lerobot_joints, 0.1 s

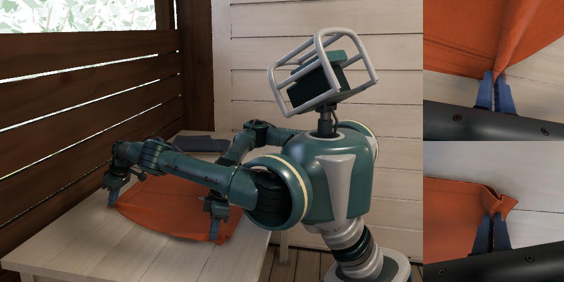R joints 95 -18 -93 96 -97 82 -110, 262 196 816, 16 14 -98, -71 70 -2, 4. L joints 103 21 -125 48 -75 65 -129, 679 267 818, 27 14 -95, -44 90 1, 5. Torso joints 244. Base. Camera -404 901 1395, 65 -70 -29, -74 -68 -3
{"right_j1.pos": 94.7, "right_j2.pos": -18.4, "right_j3.pos": -92.6, "right_j4.pos": 96.5, "right_j5.pos": -97.5, "right_j6.pos": 82.3, "right_j7.pos": -109.5, "right_grip.pos": 4, "left_j1.pos": 102.8, "left_j2.pos": 20.7, "left_j3.pos": -124.7, "left_j4.pos": 48.0, "left_j5.pos": -74.7, "left_j6.pos": 65.3, "left_j7.pos": -129.4, "left_grip.pos": 5, "t1.pos": 244.0, "forward.pos": 0.0, "left.pos": 0.0, "turn_left.pos": 0.0}

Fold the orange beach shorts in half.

{"right_j1.pos": 94.4, "right_j2.pos": -18.6, "right_j3.pos": -93.0, "right_j4.pos": 96.0, "right_j5.pos": -97.2, "right_j6.pos": 82.4, "right_j7.pos": -109.9, "right_grip.pos": 0, "left_j1.pos": 102.3, "left_j2.pos": 20.4, "left_j3.pos": -124.7, "left_j4.pos": 47.4, "left_j5.pos": -74.7, "left_j6.pos": 65.1, "left_j7.pos": -129.6, "left_grip.pos": 0, "t1.pos": 243.4, "forward.pos": 0.0, "left.pos": 0.2, "turn_left.pos": 0.0}
